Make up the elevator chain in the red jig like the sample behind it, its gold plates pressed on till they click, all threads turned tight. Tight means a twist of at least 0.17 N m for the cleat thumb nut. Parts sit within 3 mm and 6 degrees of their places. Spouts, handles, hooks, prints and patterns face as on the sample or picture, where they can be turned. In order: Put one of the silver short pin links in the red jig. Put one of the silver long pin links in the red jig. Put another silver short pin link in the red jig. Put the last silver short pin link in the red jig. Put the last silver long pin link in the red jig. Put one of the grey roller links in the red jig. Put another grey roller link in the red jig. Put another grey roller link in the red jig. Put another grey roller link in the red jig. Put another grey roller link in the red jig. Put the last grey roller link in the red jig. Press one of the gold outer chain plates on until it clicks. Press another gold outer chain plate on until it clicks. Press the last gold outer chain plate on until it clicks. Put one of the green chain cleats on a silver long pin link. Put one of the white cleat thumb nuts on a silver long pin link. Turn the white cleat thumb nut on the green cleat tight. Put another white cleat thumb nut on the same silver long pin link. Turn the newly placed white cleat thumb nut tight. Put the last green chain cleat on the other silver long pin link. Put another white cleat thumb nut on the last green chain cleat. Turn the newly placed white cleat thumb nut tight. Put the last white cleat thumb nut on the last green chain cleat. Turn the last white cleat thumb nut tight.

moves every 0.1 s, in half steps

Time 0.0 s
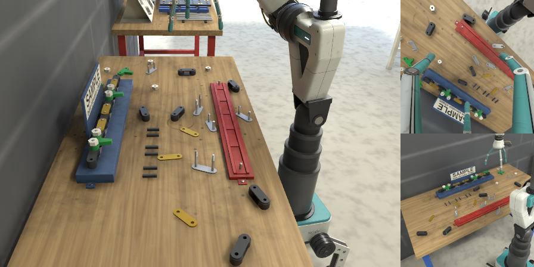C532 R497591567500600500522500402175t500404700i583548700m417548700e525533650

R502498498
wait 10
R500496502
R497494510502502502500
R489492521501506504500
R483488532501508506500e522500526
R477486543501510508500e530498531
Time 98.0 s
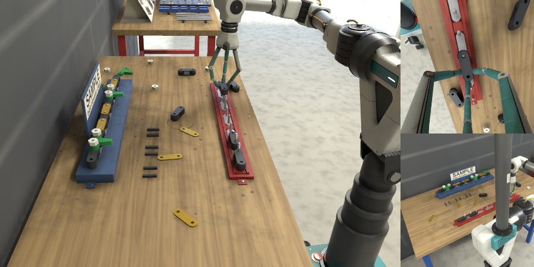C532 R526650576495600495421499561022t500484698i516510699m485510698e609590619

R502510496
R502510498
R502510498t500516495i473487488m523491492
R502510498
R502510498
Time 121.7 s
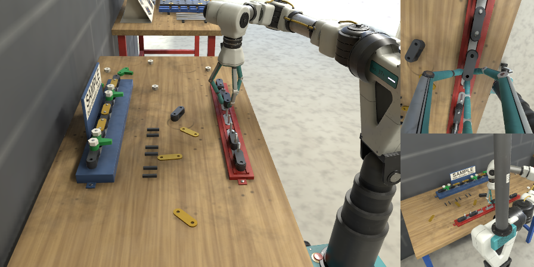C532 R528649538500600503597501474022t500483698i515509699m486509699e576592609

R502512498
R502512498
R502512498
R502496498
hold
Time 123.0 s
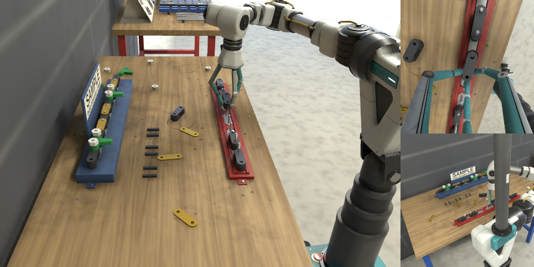C532 R528651538499600503597502474022t500483698i515509698m485509699e577592609

R502514498
R502518500
R502522500i479487492m525487489
R502496500
hold
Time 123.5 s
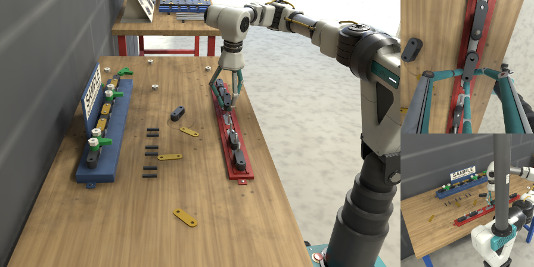C532 R528652538499600503597502474022t500483698i513509697m484509700e577593609

Rt500517494i479487492m525486489
hold
hold
Ri477486491
R502496500
R502482500
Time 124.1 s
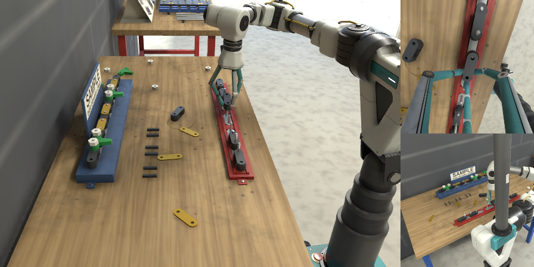C532 R528651538499600503597501474022t500483698i514509698m484509700e577593609

R502466500
R502454500
R502450498
R502458498
R502468496i476485489m524487490
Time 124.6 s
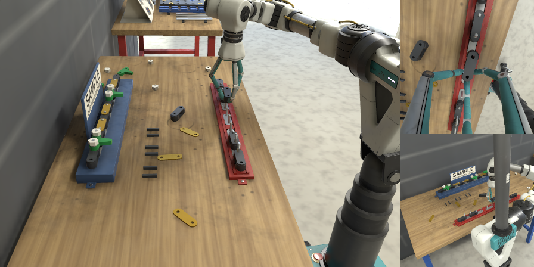C532 R528645538499600503597501474022t500483698i514510699m484508699e576591608

hold
hold
R502494498
hold
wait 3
R502498498500500498500
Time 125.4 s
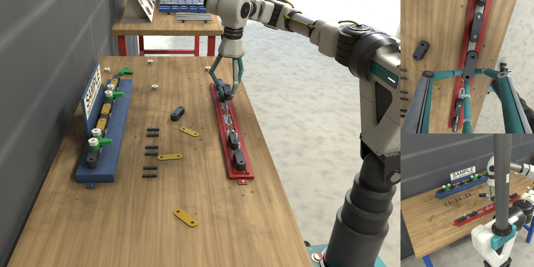C532 R528642538499600503597501474022t500483698i514509699m485509699e575591608

R502498498498500498500
R502500498494498495500
R502500500492498497500
R502500500494498497500t500516495i475485488m523488490
R502502500496498498500
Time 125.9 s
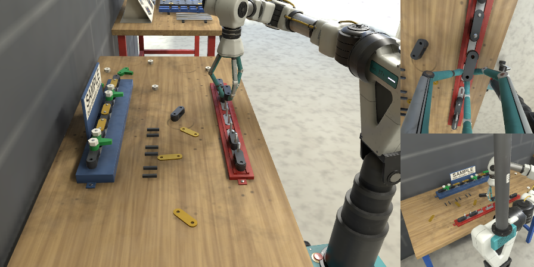C532 R528643539502600499597498475022t500483698i514509698m485509699e577591609

R502504498
R502506498
R502508498
R502508498
R502510498
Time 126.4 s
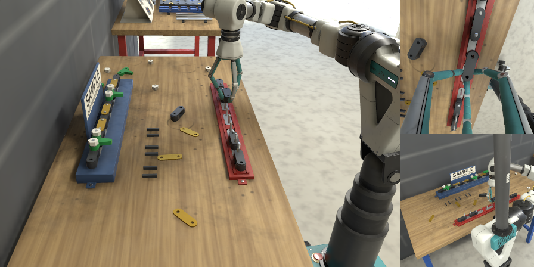C532 R528645539503600498597497476022t500483698i514509698m485509699e577592609

R502510498
R502512498
R502512498
R502512498
R504510498
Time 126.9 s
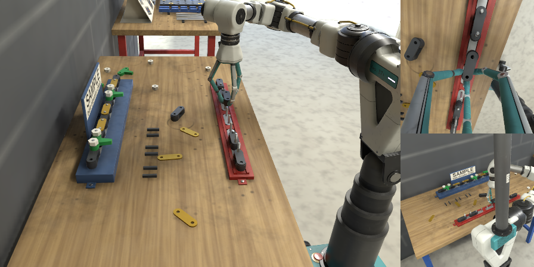C532 R528648539503600499597497476022t500483698i514509698m484509699e578593609

R504510496i475485488m523489492
R502510496
R502512498
R502512498
R502512498
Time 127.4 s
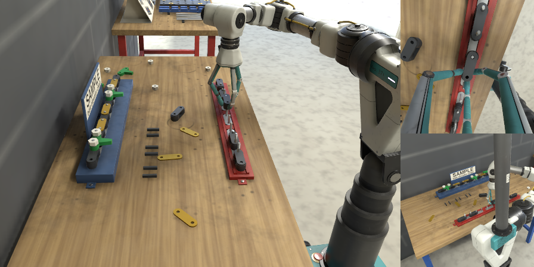C532 R528651538503600498597497476022t500483698i514509698m484509700e578593610

R502510498
R502510498
R502510498
R502510498t501516495i474485487
R502510498
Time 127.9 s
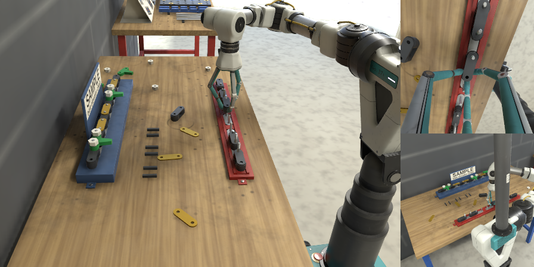C532 R528654538503600499597497476022t500483698i514509698m484509700e579594610

R502510498
R504512498
R502512498
R502512498
R502508498
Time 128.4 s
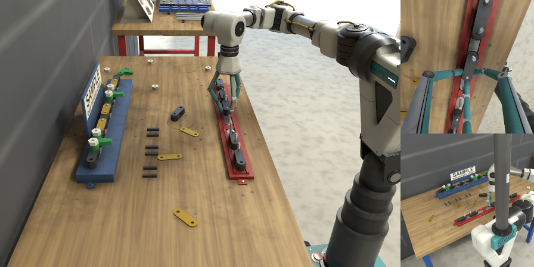C532 R528657539503600498597497476022t500483698i513509698m484509700e579594610

R502506498
R502504498
hold
hold
hold
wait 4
